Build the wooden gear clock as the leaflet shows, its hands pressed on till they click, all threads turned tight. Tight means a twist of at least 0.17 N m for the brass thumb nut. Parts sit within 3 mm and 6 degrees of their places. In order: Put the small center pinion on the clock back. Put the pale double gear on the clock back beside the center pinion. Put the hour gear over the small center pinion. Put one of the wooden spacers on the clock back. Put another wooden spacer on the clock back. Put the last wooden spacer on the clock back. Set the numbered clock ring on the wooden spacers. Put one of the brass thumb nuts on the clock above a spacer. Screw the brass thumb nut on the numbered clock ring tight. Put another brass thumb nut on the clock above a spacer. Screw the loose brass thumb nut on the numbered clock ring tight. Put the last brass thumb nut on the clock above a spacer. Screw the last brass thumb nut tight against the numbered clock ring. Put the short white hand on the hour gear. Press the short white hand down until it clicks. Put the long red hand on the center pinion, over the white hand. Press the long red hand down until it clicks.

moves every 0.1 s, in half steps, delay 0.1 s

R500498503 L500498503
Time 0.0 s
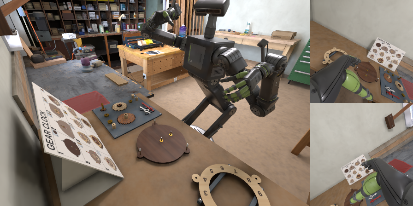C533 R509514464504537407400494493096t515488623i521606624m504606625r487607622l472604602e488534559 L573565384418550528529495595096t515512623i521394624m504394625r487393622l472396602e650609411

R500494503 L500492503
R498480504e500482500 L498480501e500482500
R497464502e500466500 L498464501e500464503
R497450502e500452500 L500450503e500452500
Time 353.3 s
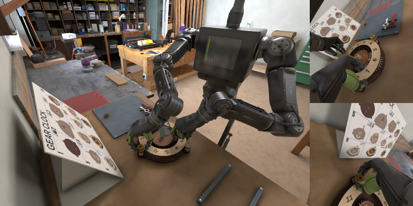C533 R488614345500600500400500496031t515524624i524569625m506570625r490542560l478540554e507555424 L533616362497600499600503494026t515474624i523433625m506433625r490457556l478458551e630592356

R500496503499410498500r500498504l501499504
R501498504499402498500e434498569
R501498504499398498500r500500502l500500502
R501496502499398498500r500500502
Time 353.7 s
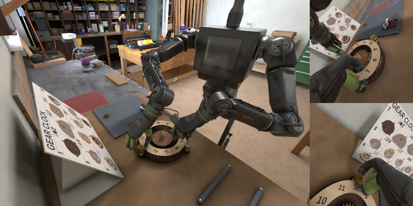C533 R488614345500600501418500442031t515523624i524569625m506570625r490540564l479539558e496555435 L533616362497600499600503494026t515474624i523433625m506433625r490457556l478458551e630592356

R501498502497406500500l500500501e470486537
R500496500497418500500r500501501
R498494501499428498500t500502500i500499500m500498500
R500496500499430498500t500504500i499498500
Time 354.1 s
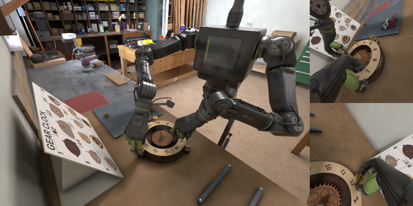C533 R488613345500600501480501402031t515523624i524569625m506570625r490540566l479539559e489553444 L533616362497600499600503494026t515474624i523433625m506433625r490457556l478458551e630592356

R500496500497430500500t500502500
R501498502497432500500t500503500i500498500m500498500
R501498502500438500500t500501500i500498500m500497500
R503498500500452500500t500504500i500496500m500495500
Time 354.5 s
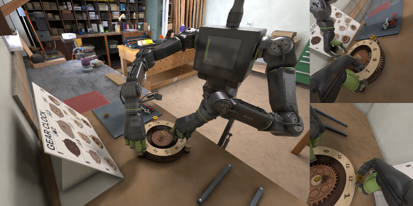C533 R488613345500600500523500403026t515526624i523567625m506568625r490540566l479539559e491556442 L533616362497600499600503494026t515474624i523433625m506433625r490457556l478458551e630592356

R504496502498472501500t500504500i500495500m500495500
Rt500501500i500495500m500495500
Rt500498500i500497500m500499500
R502498503500502500500t500506498i500498499m500497498
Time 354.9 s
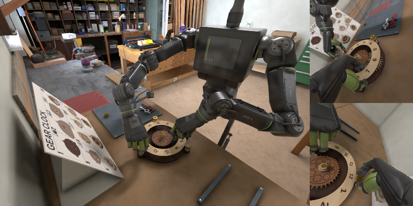C533 R488613345500600500545500411020t515528625i524563626m506563626r490540566l479539559e495556437 L533616362497600499600503494026t515474624i523433625m506433625r490457556l478458551e630592356

Rt501514496i499496498m500494497r500500497l500500497
R500498503500502500500t501519495i499494498m500492497l501500497
R501496502t501517495i499493498r500500497
Rr500500497l501501498
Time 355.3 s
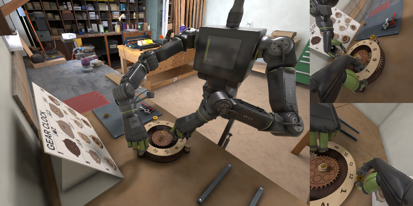C533 R488614345500600500544500410017t516530624i524562625m506562625r490540563l479539557e495556437 L533616362497600499600503494026t515474624i523433625m506433625r490457556l478458551e630592356

Rm499492496l500500498
R502496503500508500500r500500497l500500498
R502498503501528502500r500500497l500500498
R500498503501546502500e476490528
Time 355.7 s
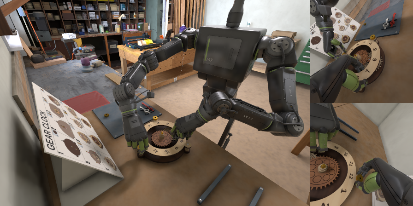C533 R488614345500600500540500408017t515530624i524562625m506562625r490540560l479540554e493556439 L533616362497600499600503494026t515474624i523433625m506433625r490457556l478458551e630592356

R501496504500560500500m500492497r500501498l500501498
R501498504500568500500 Lt501484496i500507498
R502498503500572500500e492488509
R501498502500572500500t502515496r499501499l500501499
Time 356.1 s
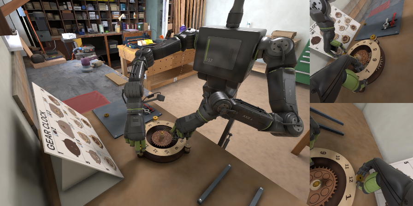C533 R488613345499600501496501400017t515531624i524562625m506562625r491541558l479541552e489553444 L533616362497600499600503494026t515474624i524433625m506432625r490457556l478458551e630592356

R501498502500572500500
R501498502500584500500
R501498502500596500500r500501499
R501498502500604500500
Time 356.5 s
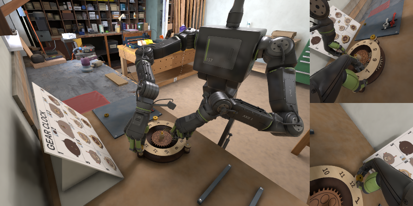C533 R488613345500600501450500414017t515531624i524562625m506562625r490542557l478542551e490552442 L533616362497600499600503494026t515474624i524433625m506432625r490457556l478458551e630592356

R500498503500604500500e559502432
R500498503500598500500
R501498502501590502500
R502498503501574502500t503516495i498493498
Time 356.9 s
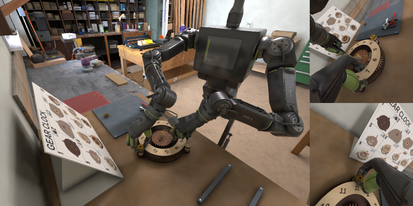C533 R488613345500600500402500478017t515530624i524562625m506562625r490542556l478542551e506554425 L533616362497600499600503494026t515473624i524433625m506432625r490457556l478458551e630592356

R502498503500558500500t502513496i499494498m500494497
R501498504500536500500t501505499i500498499m500497499
R501498504500518500500t500499500i500501500m500501500
R501498504500504500500t500497500i500503500m500503500
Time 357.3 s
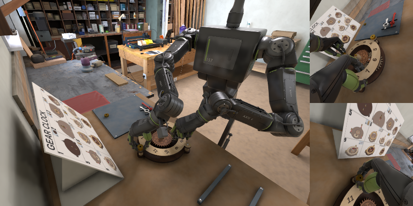C533 R488613345500600500401500514017t515530624i524562625m506563625r490542556l478542551e515554419 L533616362497600499600503494026t515473624i524433625m506432625r490457556l478458551e630592356

R501498504500494500500t500495500i500505500m500504500
R500498503500476500500t500494500i500506500m500506500r500498503l500499503
R500498503500458500500t500496500m500504500r500498506e451500534
R499498506500436500500t500499500r500500505l501497504
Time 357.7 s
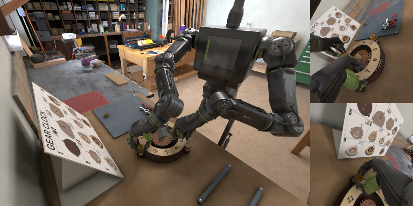C533 R488613345500600500400500509028t515525624i524568625m506568625r490542557l478541552e513554420 L533616362497600499600503494026t515473624i524433625m506432625r490457556l478458551e630592356

R501498504499420498500r500500503l501498503
R501498504499408498500r500500502l501499503e427496569
R500498503499402498500r500500502
R500496503499398498500r500500502l500500502
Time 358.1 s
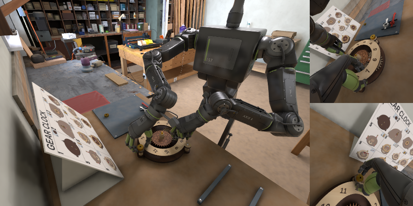C533 R488614345500600501415500447031t515524624i524570625m506570625r490541563l479539557e495553436 L533616362497600499600503494026t515473624i524433625m506432625r490457556l478458551e630592356

R501496502499398498500r500500502e461494551
R501496502497410500500l500500502e474484532
R500496500497422500500r500499501
R500496500497430500500
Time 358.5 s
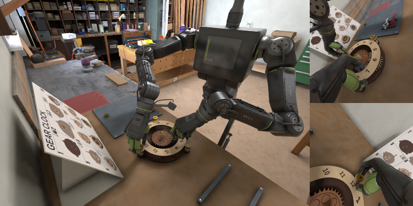C533 R488614345500600501469501405031t515524624i524570625m506570625r490541565l479539559e489551444 L533616362497600499600503495026t515473624i524433625m506432625r490457556l478458551e630592356

R500496500497432500500t500505499i499498499m500498499l500501500
R501496502499432498500t500502500i500498500m500498500
R501498502500434500500t500504500i500498500m500498500
R501498502498440501500i500497501m500496501
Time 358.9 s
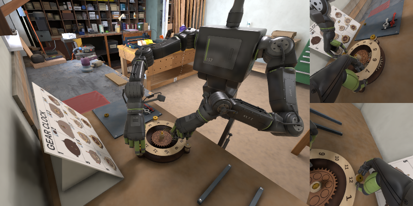C533 R488613345500600501518500402026t515527624i524568625m506568625r490540566l478539559e491555441 L533616362497600499600503495026t515473624i524433625m506432625r490457556l478458551e630592356

R504496502498452501500t500503500i500496500m500496500
R504496502500472500500t500499500i500495500m500495500
R502498503500490500500i500495500m500495500
R501498502i500495500m500495500
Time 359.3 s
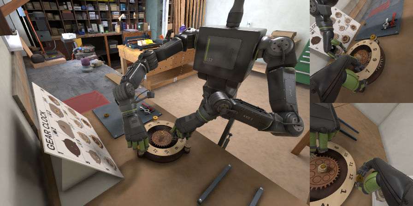C533 R488613345500600500545500411021t515527624i524563625m506563625r490540566l478539559e495556437 L533616362497600499600503494026t515473624i524433625m506432625r490457556l478458551e630592356

R500498503498504501500i500495500m500501500
Rt500503500i500499500m500498499
R501498504t501510498i499497499m500496498r500501499l500500499
Rt501511497i499496498m500494498r500500497l501500497
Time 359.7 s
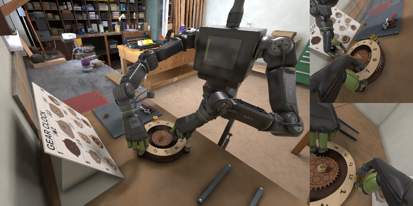C533 R488613345500600500544500410020t515526624i524561626m506562626r490540566l478539559e494556437 L533616362497600499600503494026t515473624i524433625m506432625r490457556l478458551e630592356

Rt500511497i499495498
R501498504500508500500i499494498m500494498r500500497l501501497
R501498504503528500500r500500497
R500498503503546500500r500500497l500500498e479486525
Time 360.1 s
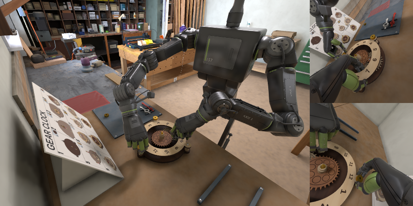C533 R488614345500600500539500408017t515529624i524560625m506561625r490540562l479540556e493556439 L533616362497600499600503494026t515473624i524433625m506432625r490457556l478458551e630592356

R501498504500558500500t502511497m500493497r500500497l500500498
R501498504498564501500l500500498
R501498504500570500500t503513497i498493498m500492497r500501498l500501498e492500513 Lt502484496i499508498
R502498503500572500500t503514497r500501498l500501498
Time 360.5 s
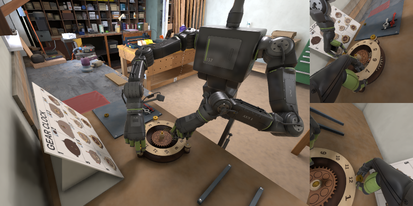C533 R488613345499600500498500400017t515529624i524560625m506561625r490540559l479540553e489552444 L533616362497600499600503494026t515473624i524433625m506432625r490457556l478458551e630592356

R502498503500576500500t502511497i499494498m499493497
R504498502500586500500t502513497r499501499l500501499
R503498500500598500500t502515495i499493497m500492496
R503498500500604500500i498492497r500501499
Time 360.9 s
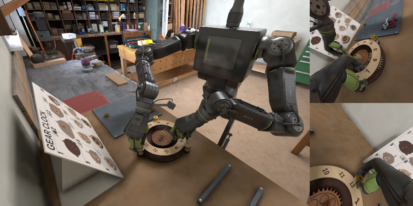C533 R488613345500600500442500419017t515529624i524560625m506561625r490541557l478542551e492554440 L533616362497600499600503494026t515474624i524433625m506432625r490457556l478458551e630592356

R503498500500602500500r500502499
R503498500502598499500t503516496
R504498502502592499500
R504498502503576500500
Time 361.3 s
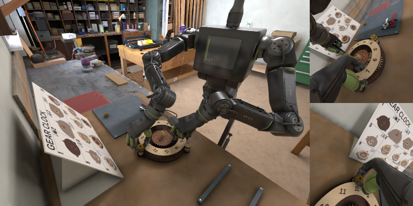C533 R488613345500600500402500478017t514528624i523560625m507561625r490543556l478542551e505555426 L533616362497600499600503494026t515474624i524433625m506432625r490457556l478458551e630592356

R504498502503560500500t503513497i499495499m499493498
R504498502500538500500t501505499i500498499m500497499
R505498504500518500500t500499500i500501500m500501500
Rt500497500i500503500m500503500
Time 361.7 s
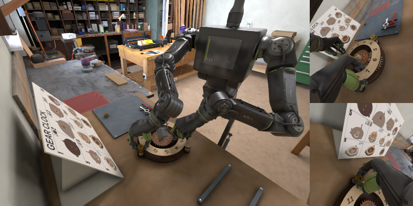C533 R488613345500600500401500515018t514528624i524561625m507562625r490543556l478542551e516554418 L533616362497600499600503494026t515474624i524433625m506432625r490457556l478458551e630592356

R501500504500494500500t500495500i500504500m500504500
R501500504500476500500t501494500i500508500m500507500r500500503l500499501e467498519
R499498506500458500500t501498500r500499504l501497503
R499498506500438497500i500504500r500498507l501497504
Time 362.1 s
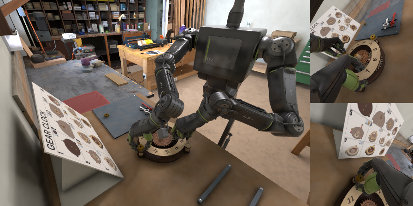C533 R488614345499600500400499504030t515523624i524568625m507568625r490543558l478541552e510554422 L533616362497600499600503494026t516474624i524433625m506432625r490457556l478458551e630592356

R501498504500420497500r500499504l500499505
R501498504499408498500r500500503l500500504
R501498504497402500500m500499500r500500502e436496568
R500498503499400498500r500500502l501500502
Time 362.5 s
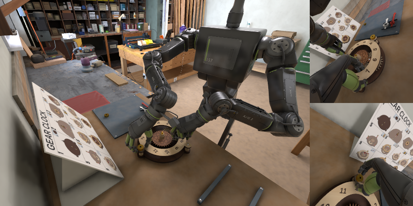C533 R488614345500600501411500455032t515523624i524570625m507570626r490542563l478539557e498555432 L533616362497600499600503494026t516474624i524433625m506432625r490457556l478458551e630592356

R500498503499400498500
R501498502497410500500r500499501e473490535
R498496501497424500500r500499501
R498496501499430498500t499502500i500498500m500498500r500499501
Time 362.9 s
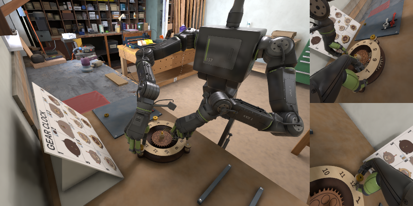C533 R489614345500600500469500405031t515524624i524570625m507569625r490541565l479539559e489553444 L533616362497600499600503494026t516474624i524433625m506432625r490457556l478458551e630592356

R500496500499432498500t500503500m500498499
R500496500498432501500t501509498i499496499m500495498r500500498l500500498
R501498502498432501500t500504500i500496500m500495500r500500501l500500501
R501498502500438500500r500500501l500500501
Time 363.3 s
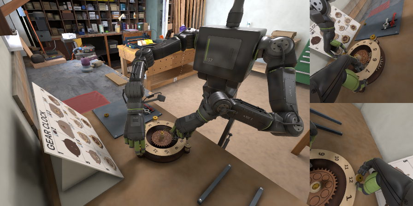C533 R488614345500600501518501402022t516529623i523567625m507566624r490540565l479539558e491556442 L533616362497600499600503494026t516474624i524433625m506432625r490457556l478458551e630592356

R503496500500450500500t499496501i500497501m500502501
R504498502498470501500i500496500
R502498503498488501500i500495500
R501498504500498500500i500494500
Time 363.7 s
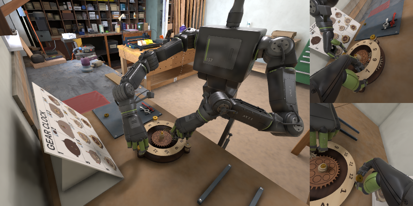C533 R488614345500600500546500411024t515526624i524563626m507566625r490540566l479539560e495556436 L533616362497600499600503494026t516474624i524433625m506432625r490457556l478458551e630592356

R501498504500502500500t500505499i499498499m500498499
R501498504500504500500t501512497i499496498m500494498r500500498l500500498
Rt501515496i499495497m499493497r500500497l501500497
R501496502t501507499i499496499m500498500r500500497
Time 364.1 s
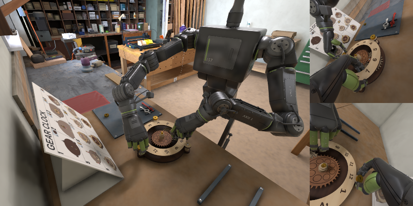C533 R488614345500600500545500411018t515529624i524561625m507563624r490540565l479539559e495556437 L533616362497600499600503494026t516474624i524433625m506432625r490457556l478458551e630592356

Ri499495499r500500497l501501497
Rt501508498i499494498m500498499r500500497
Rt501509498i499493498m500497499r500500497l500500498
Rt501510498r500500497l500500498
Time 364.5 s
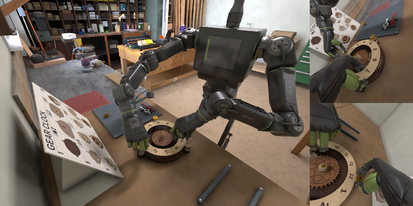C533 R488614345500600500545500411018t515529624i524561625m506563624r490540561l479540555e495556437 L533616362497600499600503494026t516474624i524433625m506432625r490457556l478458551e630592356

R502496503500506500500t501514496i498491497m500495498l500500498
R502496503500516500500r500501497l500501498
R502498503500522500500t501516496i498489497m499493498l500501498
R500498503500524500500e487492517
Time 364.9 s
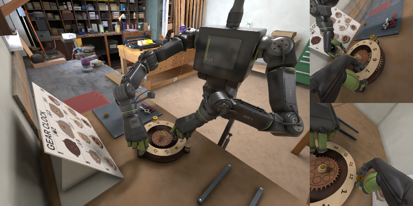C533 R488614345500600500538500408017t514530624i523561625m506563624r490541558l479540552e493557439 L533616362497600499600503494026t516474624i524433625m506432625r490457556l478458551e630592356

R500498503500524500500t503516496r499501499l500501499
R500498503500524500500t504517495m500493497
R500498503500524500500m500492497r500501499
R500498503500524500500t504516495m500493497r500502499
